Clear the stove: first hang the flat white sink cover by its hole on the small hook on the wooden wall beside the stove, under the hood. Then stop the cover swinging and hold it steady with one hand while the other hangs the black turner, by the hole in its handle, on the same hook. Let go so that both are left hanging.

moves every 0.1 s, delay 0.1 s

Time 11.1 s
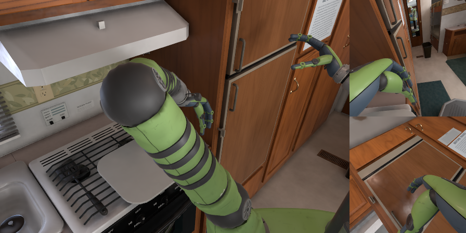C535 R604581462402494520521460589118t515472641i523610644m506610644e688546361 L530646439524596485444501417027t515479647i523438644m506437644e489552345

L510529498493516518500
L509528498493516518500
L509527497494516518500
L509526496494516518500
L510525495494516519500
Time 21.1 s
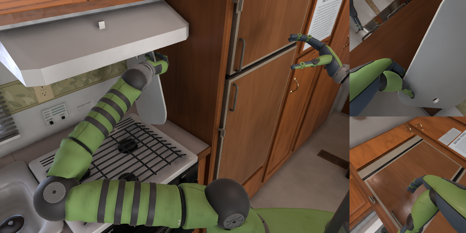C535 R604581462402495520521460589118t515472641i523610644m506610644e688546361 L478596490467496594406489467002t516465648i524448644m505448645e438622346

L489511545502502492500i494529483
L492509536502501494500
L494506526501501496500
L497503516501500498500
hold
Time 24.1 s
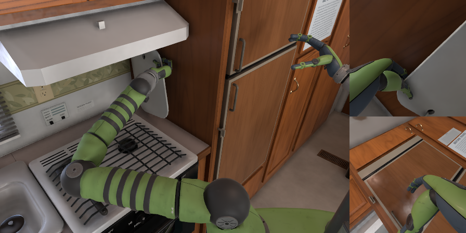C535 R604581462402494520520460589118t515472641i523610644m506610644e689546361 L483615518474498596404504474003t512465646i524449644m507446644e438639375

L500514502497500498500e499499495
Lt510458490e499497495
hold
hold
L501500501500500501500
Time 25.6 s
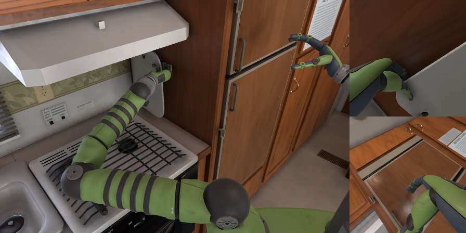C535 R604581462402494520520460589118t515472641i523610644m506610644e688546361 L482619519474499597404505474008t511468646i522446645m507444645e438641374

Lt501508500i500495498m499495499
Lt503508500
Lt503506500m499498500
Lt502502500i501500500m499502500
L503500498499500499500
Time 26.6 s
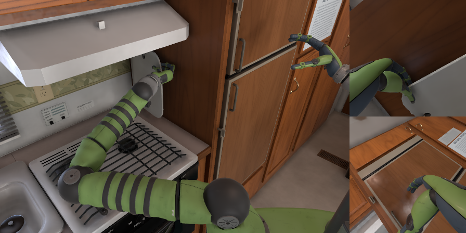C535 R604581462402494520520460589118t515472641i523610644m506610644e688546361 L485617511473502596404505473020t514475646i523440644m506439645e438640371

L492530448487495514500m500502499
L488542451485495516500
R497501501501501499500t500504502i500495500m500495500 L485546452484495516500t501503500i500498500m500497500
R488499497504502497500t500510502i500490500m500489500 L483547451484496516500
R476498491509504494500t500510502i500488500m500488500 L482545451484497515500t500505500i500496500m500495500e517453441
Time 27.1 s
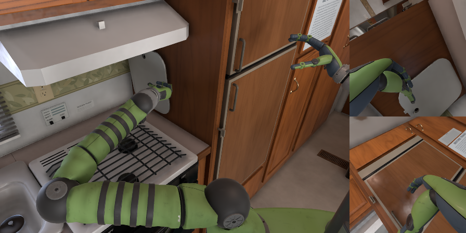C535 R604581462402495520521459589118t515475642i523607644m506608644e688546361 L481630490465512593407481468020t515476647i523441644m506442644e437627348

R463496487514507492500t500509502i500488500m500488500 L481544450484498514500t500505500i500496500m500496500
R454495483517509490500t500508502i500488500m500488500 L480543450483498512500t500505500i500496500m500496500
R447496482519509489500t500510500i500488500m500488500 L479541449483499510500t500505500i500496500m500496500e531450451
R444498480519510488500i500488500m500488500 L478539448482499509500t500504500i500496500m500496500e529463453
R442501479519510487500t500505499i500488500m500488500 L477536447481499507500t500505500i500495500m500495500e524484454
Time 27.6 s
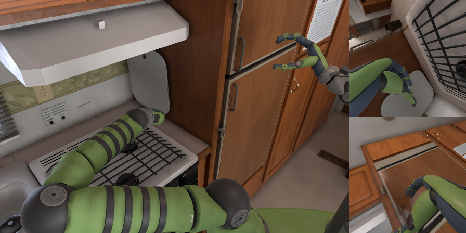C535 R587579456404502529522439576082t515490644i523588644m506588644e685545363 L472648468460526588414458473033t515483647i523435644m506435644e446608327

R440506475518510486500t500505498i500488500m500488500 L477533446479500504500t500504500i500496500m500496500
R440512472517511486500t500509499i500488500m500488500 L477528444478500501500t500505500i500495500m500495500
R440519470514511486500t500509501i500488500m500488500 L478523444477500498500i500497500m500497500
R441526471511511486500t500512502i500488500m500488500 L479517445476499496500
R442532474508510486500t500512502i500488500m500488500 L480513448476498493500
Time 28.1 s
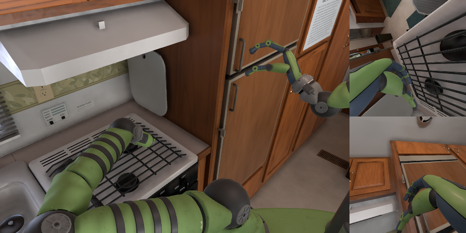C535 R563583446411510545519419556054t515500645i523569644m506569644e671542368 L462661445458549577415449486046t515490647i523429644m506429644e454606311

R443537478505510485500t500512501i500489500m500489500 L481509451476497491500e512501479
R444540481502509485500t500512501i500494500m500495500e437500502 L482505454477497490500
R444541482500509484500t500512501i500497500m500496500 L484502457478496489500
R444541483498508483500t500512500i500499500 L485501458478495488500
R445541484496507482500t500502500i500497499m500498499 L486500460479494487500
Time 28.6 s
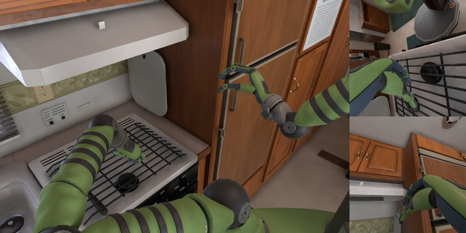C535 R540599437422526557508414550024t515518647i523557644m506557644e646541372 L455666423464575555410457498046t515490647i523429644m506429644e458606304

R445541485494506481500t500510500i499492497m500496498 L487499462479493486500
R445541486492505480500t500503500i500501500m500501500 L487499463480492486500
R444541486490504479500t500508500i499498499m500499500 L488500464481492485500
R445541487488502479500t500500499i500504502m500502501 L489500464482491485500
R447541488487500479500 L490501464483490485500
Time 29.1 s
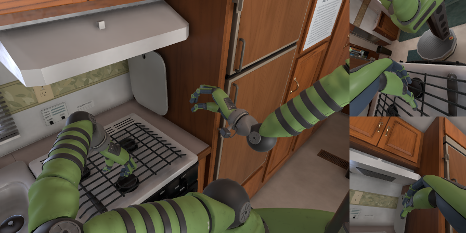C535 R518617431437551559489419558012t515527647i522554643m506555643e625545370 L450666406477593529403476498046t515490647i523429644m506429644e460600304

R449540489487499479500 L491500464484489485500
R451541489487497479500 L492500464484488485500
R452544488487495479500 L492500464485487484500
R454547485487494480500 L493500465486486484500
R456550483487493481500 L493499465486485485500
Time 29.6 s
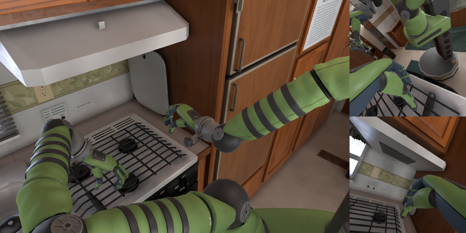C535 R498635425455577546466438570013t515527646i523556644m506556644e610551369 L448667389495600506401496485046t515490647i523429644m506429644e462598304

R458552481488492482500 L494498465487484485500
R461554480489491483500 L495497464488484486500
R464556479490490485500 L496497465489483486500
R466557477490489485500 L497497464489482487500
R471553479491489487500 L498496465489481487500
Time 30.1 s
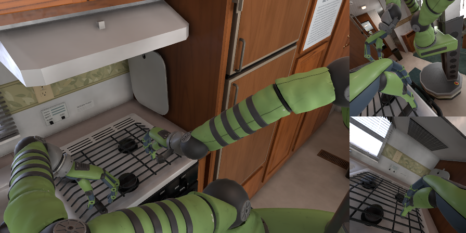C535 R482657416473592529444460573013t515527646i523556644m506556644e593562372 L446666374517598490408512463046t515490647i523429644m506429644e465596301

R477544483492491490500 L498496464490481487500
R484531488495494493500 L499496468491482488500
R492517493 L500496473493485491500
R497508498 L500497481494490494500
R500503500499499500500
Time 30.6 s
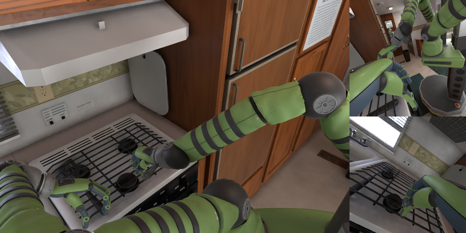C535 R475672409482597519433474570013t515527646i523556644m506556644e583573377 L446664360536592485423520440046t515490647i523429644m506429644e470595296

hold
hold
hold
hold
hold
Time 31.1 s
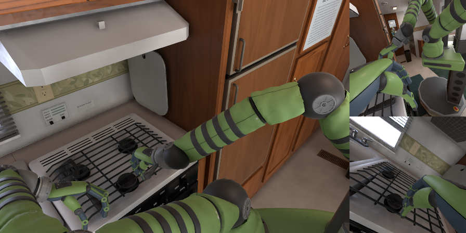C535 R474672409482597518433474569013t515527646i523556644m506556644e583573377 L446663358538591484425520437046t515490647i523429644m506429644e471595295

R502500502 L502500501
R503500503 L503499502
L503499502500499500500
R502501502
L501500501
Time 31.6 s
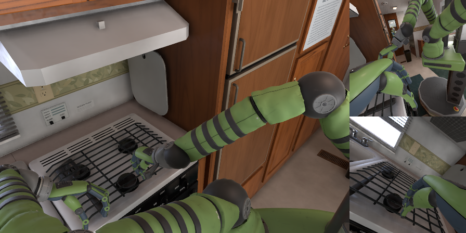C535 R475672409482597518433474569013t515527646i523556644m506556644e583573377 L447663358538591484425520437046t515490647i523429644m506429644e471594295

hold
hold
hold
R500506501
R500512502
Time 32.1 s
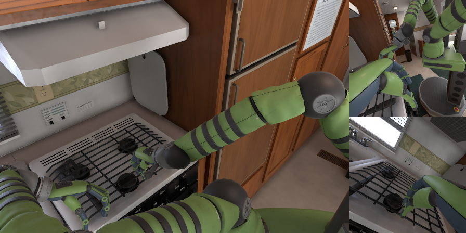C535 R475673409482597518433474569013t515527646i523556644m506556644e583573377 L447663358538591484425520436046t515490647i523429644m506429644e471594295

R499519503e489509493
R498523503
R498522503
R499520503
R499515502
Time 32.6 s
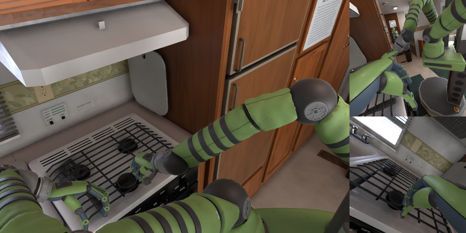C535 R474680410482597518433475570013t515527646i523556644m506556644e580576376 L447663358538591484425520436046t515490647i523429644m506429644e471594295

R500512501
R501510501
R502507501
hold
hold
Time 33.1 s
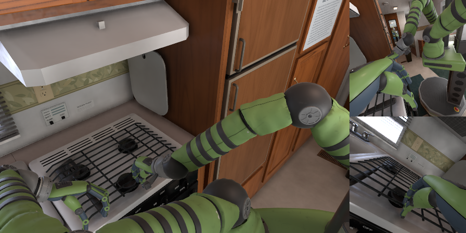C535 R474684410482597518433474569013t515528646i523556644m506556643e578579376 L447663358538591484425520436046t515490647i523429644m506429644e471594295

hold
Rt499503500i500497500m500498501
Rt499505500i501495500m500496501
R501501501i500494499m500495500
Rt500504499i500494499m500494499
Rt501504500i499496499m500498499
Rt501517499i498490495m500495497
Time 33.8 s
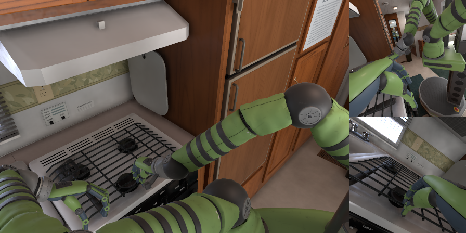C535 R474685410482597518433474569006t515531646i523551644m506552644e578579376 L447663358538591484425520436046t515490647i523429644m506429644e471594295

Rt502529496i496483491m500491495
Rt503532495i496481490m499490495
Rt503532494i496480490m499488494
R500495502501500501500
R499489503502500502500
R498481504503500503500
R497474506504500504500
R495467508506500505500
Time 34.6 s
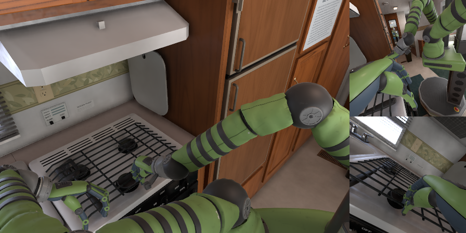C535 R473682410481596520433472569002t514534646i524551644m506551644e578578375 L447663358538591484425520436046t515490647i523429644m506429644e471594295

R493463510507500506500
R489458513508500508500
R486454516508500509500 L501501502
R483450519509500510500 L499504507498500498500
R480447521510500511500 L495509514496500496500
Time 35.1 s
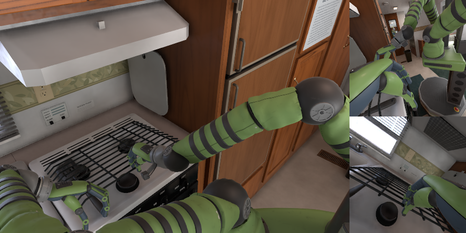C535 R470668415473592529436460566002t513533646i524549644m506550644e581574373 L447663358538591484425520437046t515490647i523429644m506429644e471594295

R478447522511499511500t506533495m500490495 L491515523493501494500
R477448523512499511500 L488519530491501492500
R476450525512499511500 L487522534489501491500
R475451527512500512500 L487523535489500490500
R474453530512500512500 L488522535489500491500
